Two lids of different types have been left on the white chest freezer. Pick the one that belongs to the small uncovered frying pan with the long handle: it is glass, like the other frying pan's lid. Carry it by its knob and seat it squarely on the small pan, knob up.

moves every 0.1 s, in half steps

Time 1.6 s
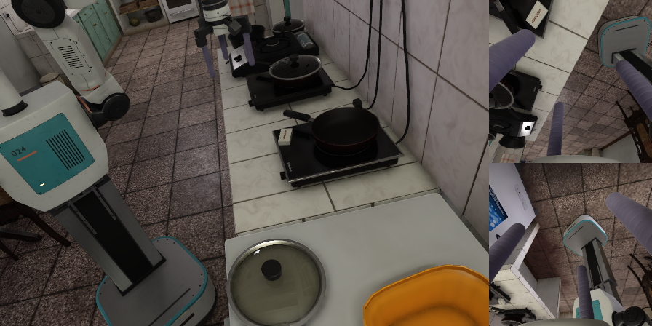C539 R340601283500600500427500432116e310527377 L470592473500600500427500432116e373520457

R498498502 L498498502
L497502490498500500500
L498508470496498498500
L501514448494494496500
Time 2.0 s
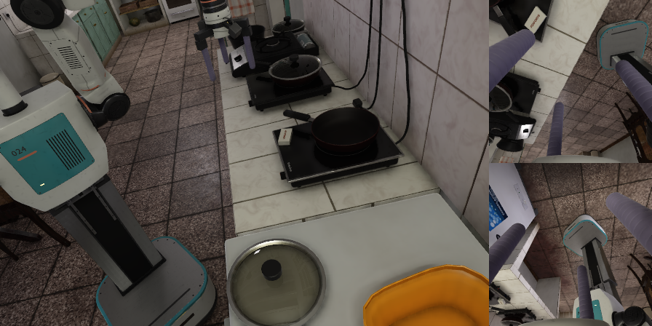C539 R340601283500600500427500432116e310527376 L470594469501600498427499431116e373520456

L501520426490492495500
R496500500 L501526410486492493500e490512469
L502530400485490491460
L504532394483488491460e491506485
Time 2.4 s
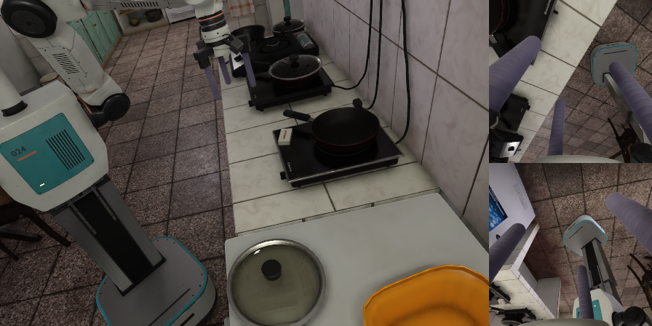C539 R340601283500600500427500432116e310527377 L471600448507599489433496426086e370522450

L501530392484488493468e494502496
L502530396484490493500e498498502
L504530396481490491500
L504528394481488491500e504500500
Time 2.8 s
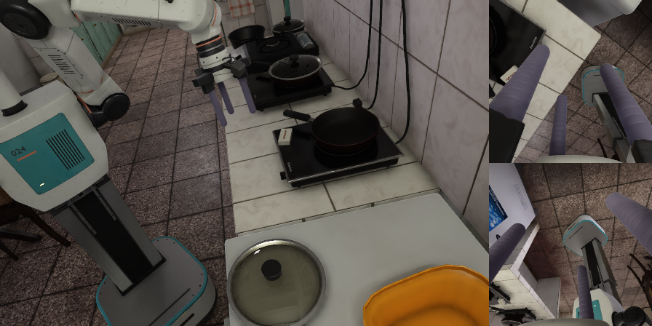C539 R340601283500600500427500432116e310526377 L472608424513597478439490422076e368522449

L503530392481488491500e508502500
L506528393481490491500e509508487
L504530396483490491500e515508487
L504530396483488491500e522506497
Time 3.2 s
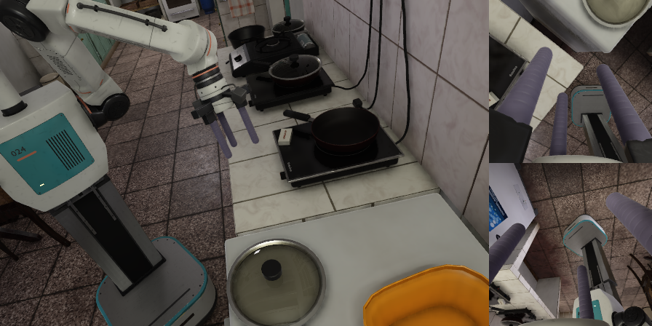C539 R340601283500600500427500432116e310527377 L473615400521592468445484418068e369523447

L506528393481488491500e528508494
L506526395481490491500e531510488
L506528393481490491500e535512486
L506528393481488491500e533520478
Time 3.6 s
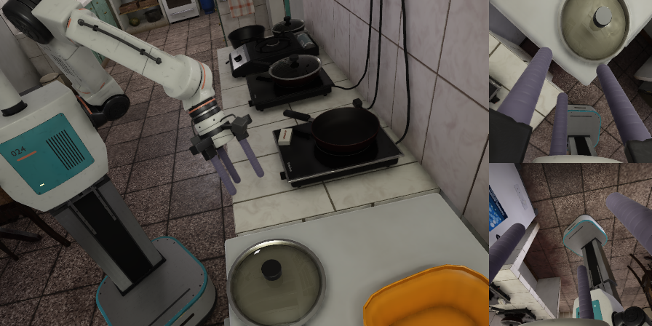C539 R340601283500600500427500432116e309526377 L474622376530586459451477416068e375525445

L506530395483488491500e530528464
L510532399483490489500e536532464
L514536401483490489500
L517540415486492493500
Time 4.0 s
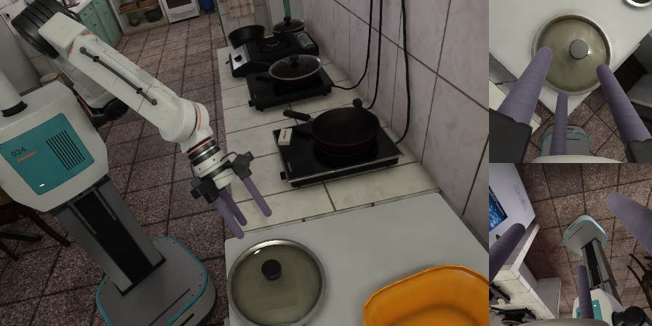C539 R340601283500600500427500432116e309527377 L477630353539579452456470415068e381532437

L518540431490496495500
L519536453494498496500
L518530471
L513518485
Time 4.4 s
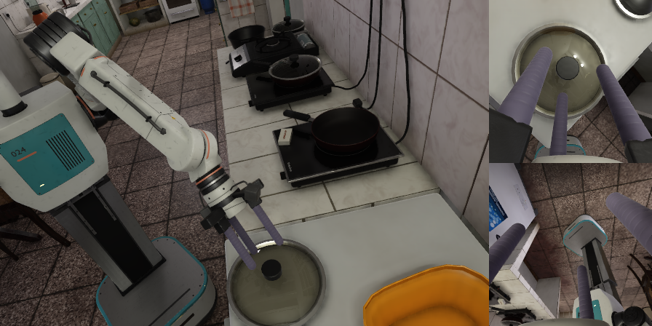C539 R340601283500600500427500432116e309527377 L480638343541577451457468415068e386540430

hold
hold
hold
hold
R500498502
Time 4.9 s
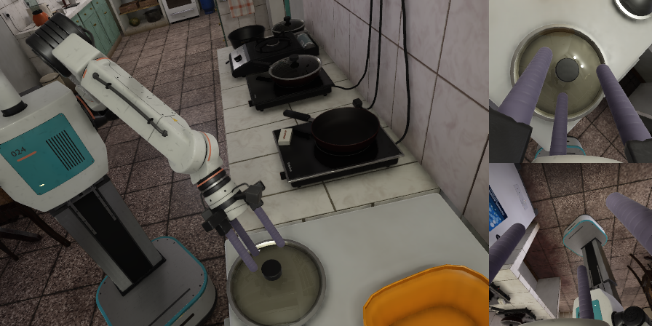C539 R340601283500600500427500432116e309526377 L481638343541577450457468416068e387541429

L500498504
hold
hold
hold
L504508498
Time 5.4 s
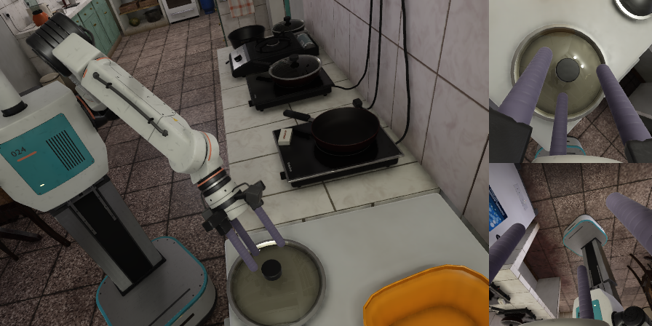C539 R340601283500600500427500432116e309527377 L481638343541577450457468416068e388541429

L509518491
L515526487
L517528483
L513526485
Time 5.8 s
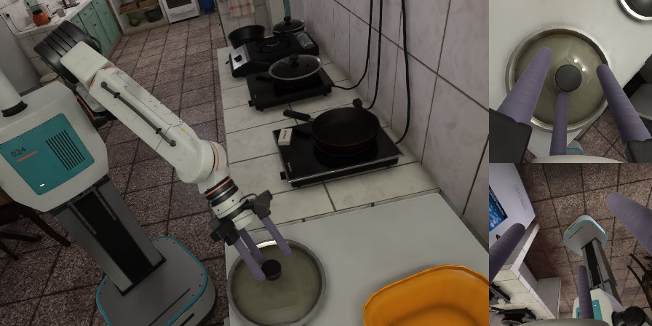C539 R340601283500600500427500432116e309527377 L484644340541577450457468416068e391546426

L509520489
L507514492
L506508496
L502504500
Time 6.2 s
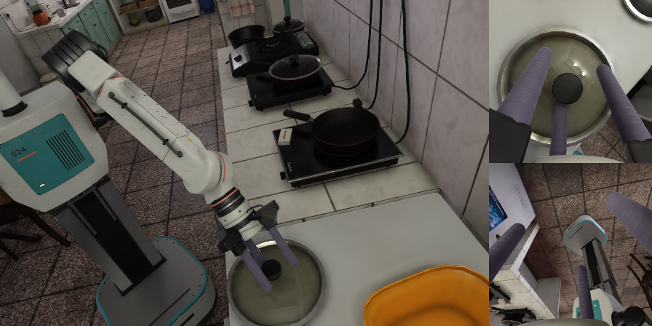C539 R340601283500600500427500432116e309526377 L486648337541577450457468416068e394550424

L500500502
hold
L500498502500500500469
hold
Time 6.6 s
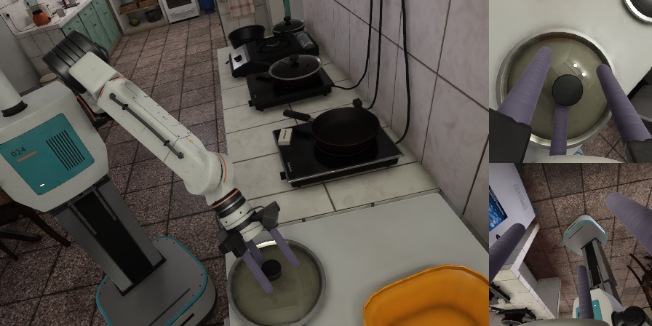C539 R340601283500600500427500432116e309526377 L486648337541577450457468416065e394550424

hold
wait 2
L498496504
hold
L500486504
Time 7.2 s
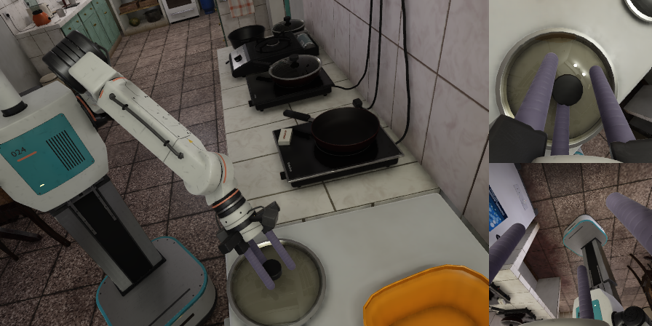C539 R340601283500600500427500432116e309527377 L486648337541577450457468416049e394550424

L500474504
L500460508
L503454514
L503460516
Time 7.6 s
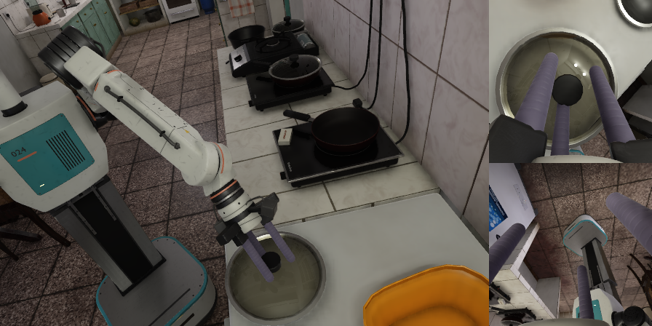C539 R340601283500600500427500432116e309526377 L486643338541577450457468416049e392547426

L505472514
L503488510
L502494504
L500496502
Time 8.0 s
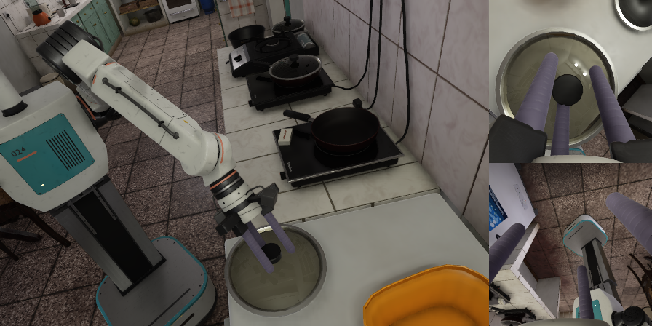C539 R340601283500600500427500432116e309527377 L487638340541577450457468416049e392545427

hold
hold
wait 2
L496496504
hold
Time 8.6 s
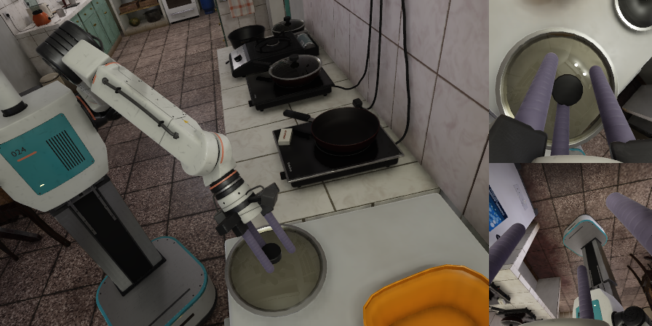C539 R340601283500600500427500432116e309526377 L487638340541577450457468416049e391545427

hold
hold
L507490518500498500500
L516486535500494500500e504498504
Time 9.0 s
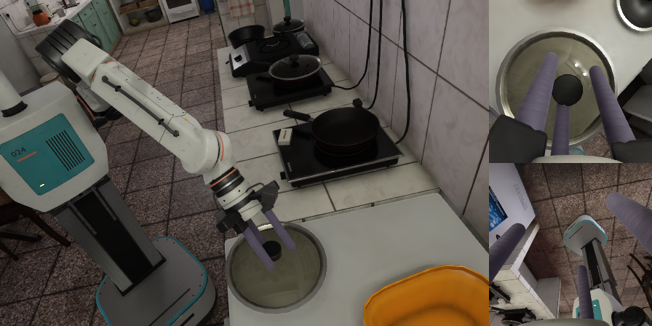C539 R340601283500600500427500432116e309526377 L488637342541577451458468415049e391545427

L525482553498492500500e505492510
L534482568500488500500e509490515
L543480582500486500500e513486521
L546484591500484500500
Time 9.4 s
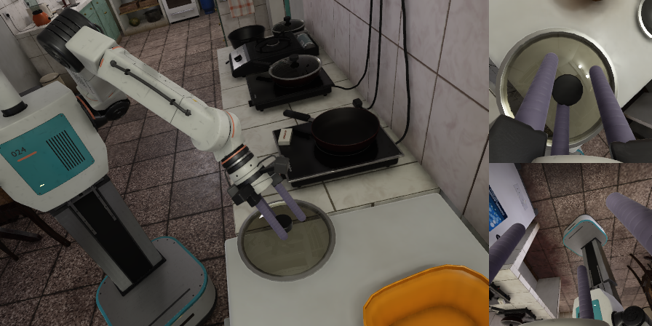C539 R340601283500600500427500432116e309527377 L495634355545576454465468412049e392540432

L548488595500482500500
L550490597500482500500
L550492597500482500500
L550494597500482500500
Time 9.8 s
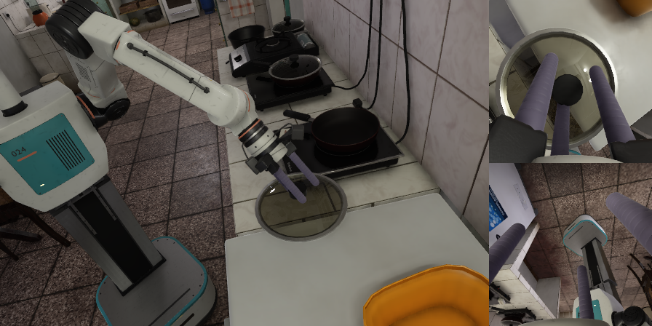C539 R340601283500600500427500432116e309527377 L508633378551576461479467408049e396536440

L548498597500482500500
L548496599502482500500e523502515
L548496597502484500500e523506511
L548496595500484500500e527506514
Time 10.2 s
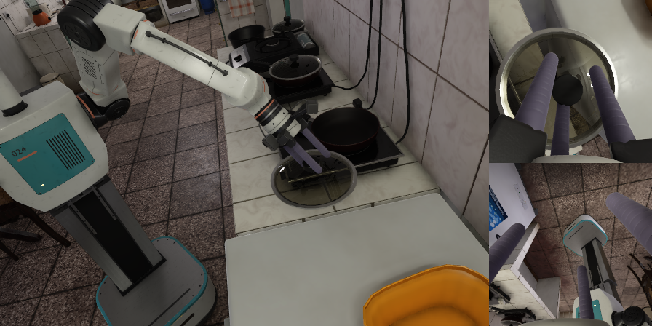C539 R340601283500600500427500432116e309527377 L520633399556577468491468406049e401535445

L548496595500482500500
L548496597500482500500
L548496597500482500500
L546496595500482500500
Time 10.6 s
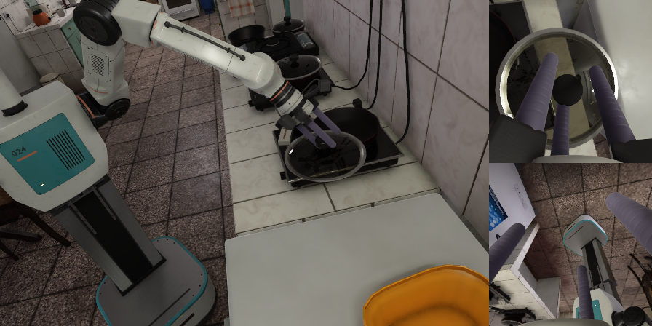C539 R340601283500600500427500432116e309526377 L531633421559577476504468405049e407535451

L546496595500482498500
L546496595500482498500
L546498595500482500500e534522506
L546500595502482500500e536526504
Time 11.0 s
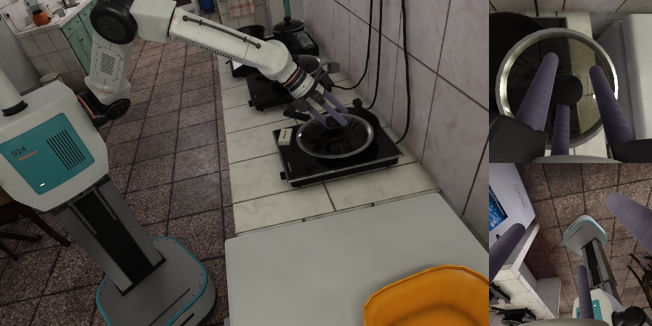C539 R340601283500600500427500432116e309526377 L542633442562577484516468407049e414537456

L546502591502484498500e539528510
L541508586500486498500
L535512576500488500500
L526514563500492500500
